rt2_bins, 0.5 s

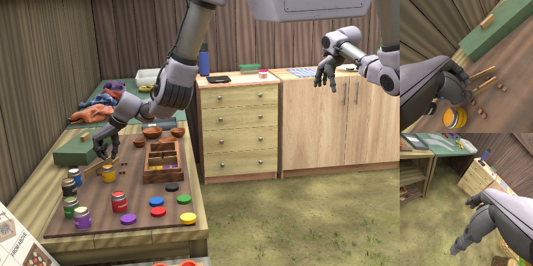R 430 -330 245, 0 0 -100, 100 0 0, 96, tips 15 -12 123, 26 105 124, 5 106 125, -16 106 122, -40 102 103. L 451 524 76, 0 0 -100, -51 -86 0, 15, tips 15 -32 125, 22 -62 126, 5 -61 125, -11 -40 66, -27 -37 59. Base. Camera -983 544 600, 92 -23 -31, -26 -96 -5

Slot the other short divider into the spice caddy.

0 128 128 128 128 128 128 0 128 128 128 128 128 128 128 128 128 128 128 128 128 128 128 128 128 126 128 128 128 216 128 128 128 128 128 128 128 128 128 128 128 128 128 128 128 128 128 128
